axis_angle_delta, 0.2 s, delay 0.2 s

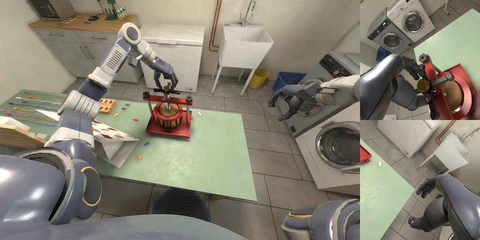R 443 -297 1133, 0 0 -100, 98 18 -1, 51, tips 15 14 125, 23 80 126, 7 80 126, -10 40 66, -22 39 60. L 561 150 1090, 0 0 -100, -11 99 0, 38, tips 16 -20 124, 24 -73 125, 6 -74 125, -10 -41 64, -22 -39 57. Base. Camera 106 11 1470, 58 9 -81, 15 -99 0

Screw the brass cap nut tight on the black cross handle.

right position: 0.0 0.0 0.0; gripper: 5.1; thumb: 0.0 0.0 0.0; middle: 0.0 0.0 0.0; ring: 0.0 0.0 -0.1; little: 0.0 0.0 0.0
left position: 0.0 0.0 0.0; rotation: 0.00 0.01 1.00 9.2; gripper: 3.9; thumb: 0.0 0.0 0.0; index: 0.0 0.0 0.0; middle: -0.1 0.0 0.0; ring: 0.0 0.0 0.2; little: 0.0 0.0 0.2
base: 0.0 0.0 0.0
